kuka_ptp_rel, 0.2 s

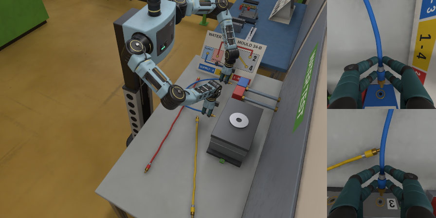R joints 62 18 -98 82 66 -72 -22, 422 -35 891, -3 0 -100, -3 100 0, 5, tips 19 -9 132, 19 12 131, -19 15 131, -19 -13 131. L joints 83 53 -124 97 80 -52 -45, 424 286 899, -3 0 -100, 5 100 0, 5, tips 19 8 131, 19 -13 131, -19 -15 130, -19 13 130. Torso joints 863. Base. Camera 610 -926 1981, -31 56 -77, 88 47 -1

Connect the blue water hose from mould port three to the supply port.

R: PTP_REL {A1 -0.05, A2 -0.15, A3 0.02, A4 -0.29, A5 0.04, A6 0.04, A7 -0.13}
R: GRIP(0.0)
L: PTP_REL {A1 -0.20, A2 -0.16, A3 0.10, A4 -0.32, A5 0.09, A6 0.07, A7 -0.16}
L: GRIP(0.0)
